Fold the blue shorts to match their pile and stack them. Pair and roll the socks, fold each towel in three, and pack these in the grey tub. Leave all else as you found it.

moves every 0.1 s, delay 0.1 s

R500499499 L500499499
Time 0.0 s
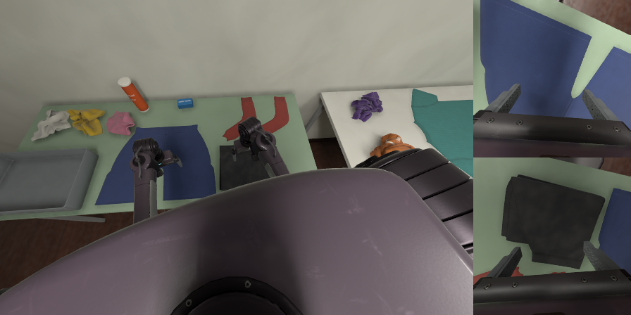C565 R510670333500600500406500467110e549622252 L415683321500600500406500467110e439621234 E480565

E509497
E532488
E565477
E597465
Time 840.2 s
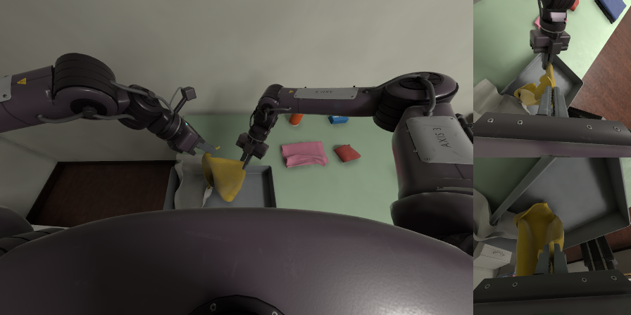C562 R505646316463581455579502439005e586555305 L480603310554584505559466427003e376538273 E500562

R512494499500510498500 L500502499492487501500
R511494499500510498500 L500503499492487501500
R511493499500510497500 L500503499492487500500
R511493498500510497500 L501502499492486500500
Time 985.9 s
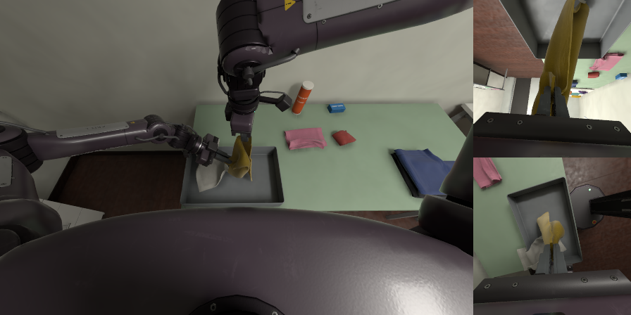C562 R505599319506600499482500402004e568504297 L493642321581558486517500599005e386564285 E500562

hold
hold
hold
hold
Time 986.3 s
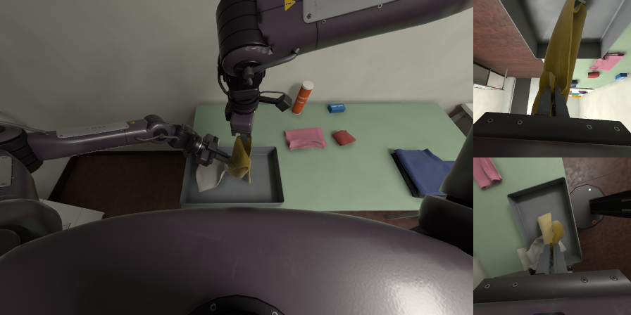C562 R505599319506600499482500402004e568504297 L493642321581558486517500599005e386564285 E500562

hold
hold
hold
hold
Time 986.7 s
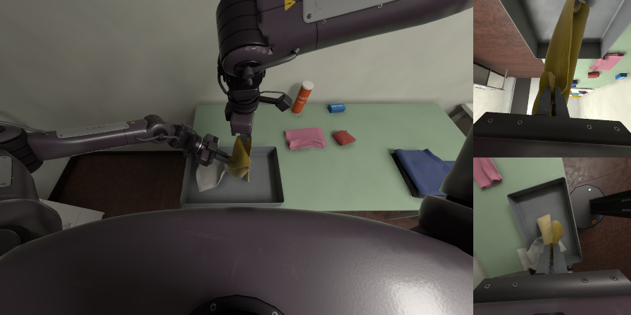C562 R505599319506600499482500402004e568504297 L493642321581558486517500599005e386564285 E500562

hold
hold
hold
hold
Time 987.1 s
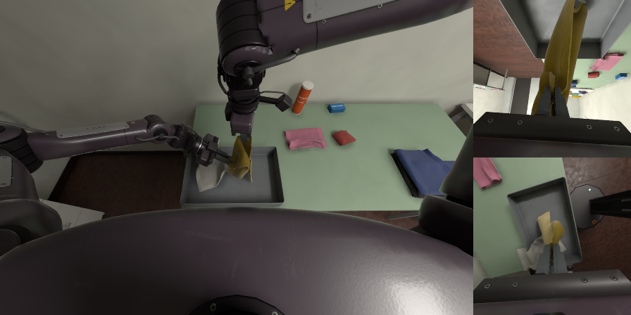C562 R505599319506600499482500402004e568504297 L493642321581558486517500599005e386564285 E500562

hold
hold
hold
hold
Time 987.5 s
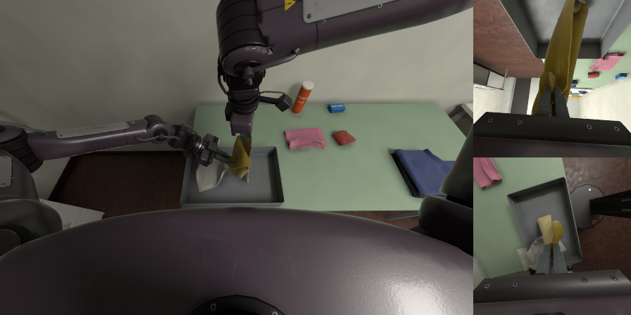C562 R505599319506600499482500402004e568504297 L493642321581558486517500599005e386564285 E500562

hold
hold
hold
hold
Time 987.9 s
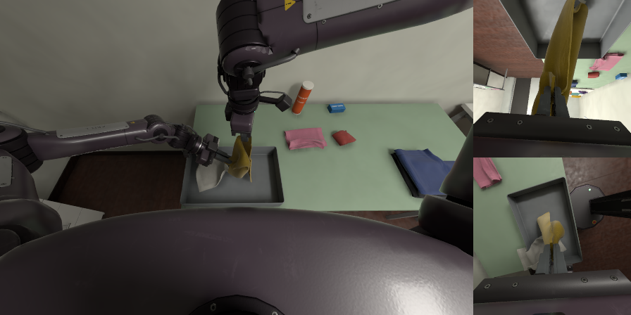C562 R505599319506600499482500402004e568504297 L493642321581558486517500599005e386564285 E500562

L503501498500500500511
L504502498
L505502498
L505502499
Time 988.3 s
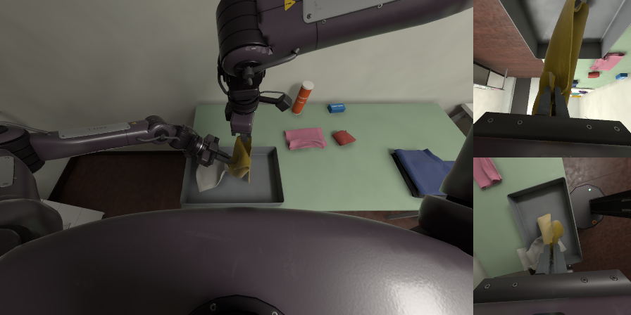C562 R505599319506600499482500402004e568504298 L494642321581558486517500599011e387565286 E500562

L504501499
L504501498
hold
L502500498
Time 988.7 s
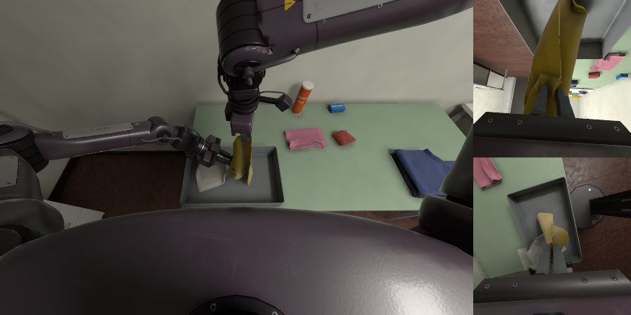C562 R505599319506600499482500402004e568504297 L496643321581558486517500599016e388565286 E500562

hold
hold
hold
hold
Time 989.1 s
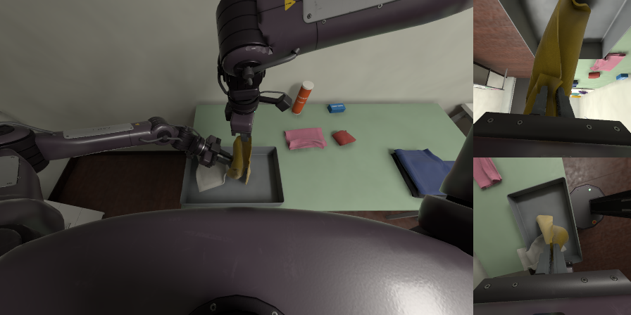C562 R505599319506600499482500402004e568504297 L496643321581558486517500599016e388565286 E500562

hold
hold
hold
hold
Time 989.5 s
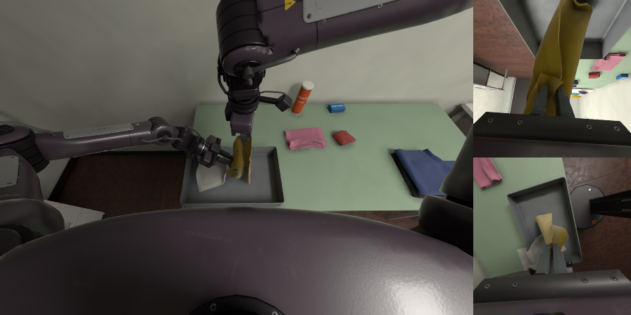C562 R505599319506600499482500402004e568504297 L496643320581558486517500599016e388565286 E500562

hold
hold
hold
hold
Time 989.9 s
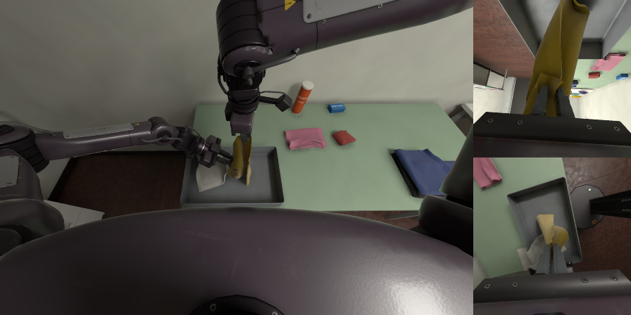C562 R505599319506600499482500402004e568504297 L496643320581558486517500599016e388565286 E500562

hold
hold
hold
hold
